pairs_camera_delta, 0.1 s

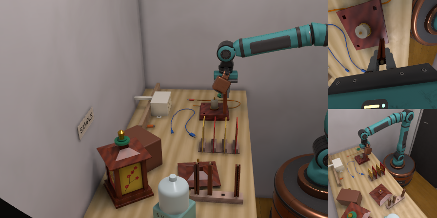R 300 -69 1812, 5 89 46, 99 0 -12, 16. Camera 1723, -5 -89 -46

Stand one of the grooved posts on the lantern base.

position x=+0 y=+6 z=+3 rotation rx=+0.1 ry=+0.0 rz=+0.0 grip=-16
